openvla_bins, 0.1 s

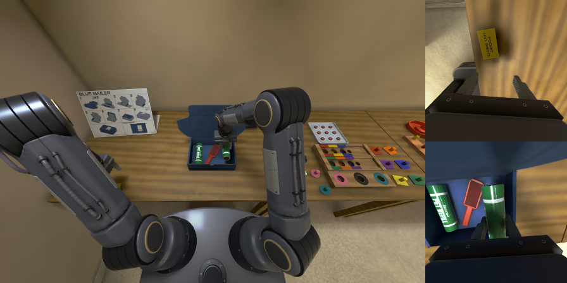R 73 30 789, 9 60 80, 100 -5 -7, 39. L -477 171 683, 6 60 79, 11 -80 60, 79. Base. Head 0 53. Camera 773, 0 -60 -80

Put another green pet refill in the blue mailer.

128 128 128 128 128 128 85 116 135 131 128 119 119 182 128 128 128 128 128
